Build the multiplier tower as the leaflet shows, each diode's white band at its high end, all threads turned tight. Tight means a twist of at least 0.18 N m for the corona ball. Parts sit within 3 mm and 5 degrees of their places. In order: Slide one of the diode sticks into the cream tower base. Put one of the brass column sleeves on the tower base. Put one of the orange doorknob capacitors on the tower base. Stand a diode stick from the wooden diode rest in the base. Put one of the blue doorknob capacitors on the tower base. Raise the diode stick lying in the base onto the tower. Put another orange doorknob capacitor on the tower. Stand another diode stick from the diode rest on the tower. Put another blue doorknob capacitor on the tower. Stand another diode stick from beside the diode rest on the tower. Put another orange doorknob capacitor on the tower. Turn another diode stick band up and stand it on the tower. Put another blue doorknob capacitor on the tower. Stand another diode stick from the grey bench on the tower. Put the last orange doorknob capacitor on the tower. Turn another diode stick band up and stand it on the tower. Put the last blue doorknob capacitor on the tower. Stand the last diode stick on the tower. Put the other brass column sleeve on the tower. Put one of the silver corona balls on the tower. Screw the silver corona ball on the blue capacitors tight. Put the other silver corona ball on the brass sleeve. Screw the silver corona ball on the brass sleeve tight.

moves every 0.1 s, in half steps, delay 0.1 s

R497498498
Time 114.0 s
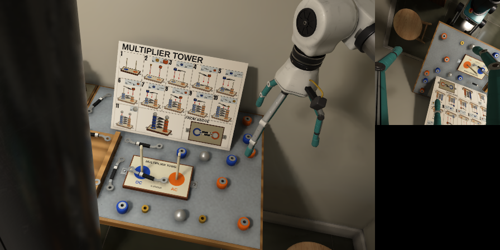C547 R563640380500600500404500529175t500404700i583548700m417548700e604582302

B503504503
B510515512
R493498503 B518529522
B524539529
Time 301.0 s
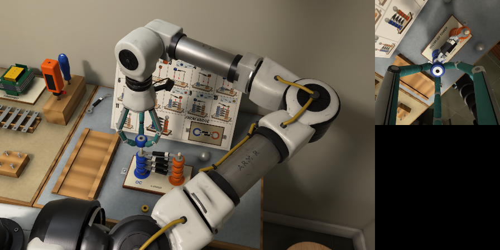C547 R482675396500600500501500400027t500480699i518510699m484510699e563604361

hold
R497502498
R497508498
R497514498
R497520498
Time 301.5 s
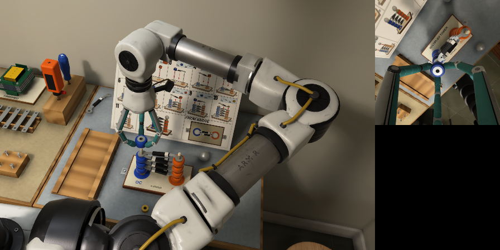C547 R482676396500600500501500400027t500480699i518510699m484510699e563604361

R497528498
R497538498
R498538499
R499536497t500509497i490492496m511491496
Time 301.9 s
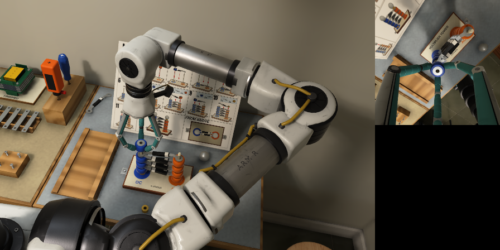C547 R482681396500600500501500400027t500480699i518510699m484510699e563606362

R499526497t500508498i492493497m508492497
R497518498i492494497
hold
R497504498m509493497
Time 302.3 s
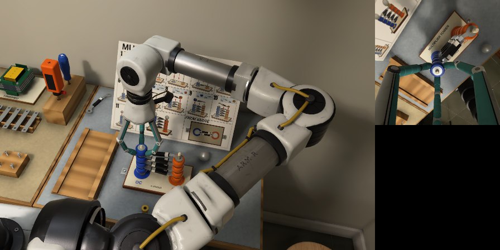C547 R482686396500600500501500400028t500479699i518510699m484509699e564608362

hold
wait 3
Rt500505499i496497499m505497499
R498498499t500499500i500500501m500500501
Ri501500500m499500500
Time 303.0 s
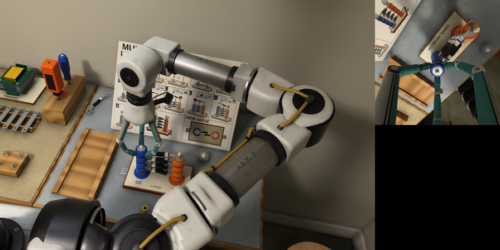C547 R482686396500600500501500400029t500479699i519510699m483510700e564609362

R498496499t500498500i501501500m499500500
R498484499t500498500i502501499m498501499
R494468501t500498500i502501500m498501500
R488438511501504498500t500495500i505503500m493504500
R479418527501510498500e480458508
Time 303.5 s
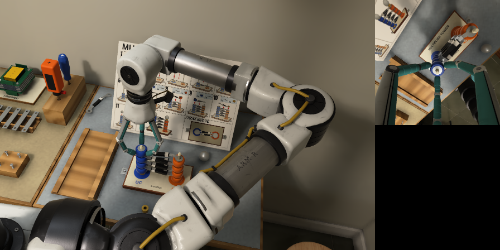C547 R482685396500600500501500400034t500476699i521512699m481511700e564608362

R461416558501528498500
R442432584500546500500
R428460606500564500500
R424484615502576501500
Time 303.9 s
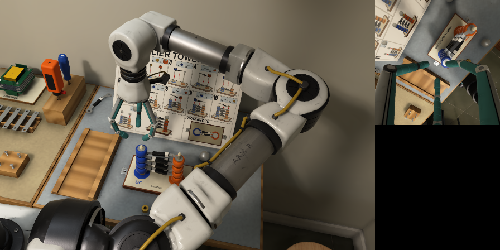C547 R477673404500600500489500401045t500471700i525514699m475514700e557601367

R423498617503586499500
R424506615503592499500
R425508613503596499500e400488558
R425508613503598499500e398494554
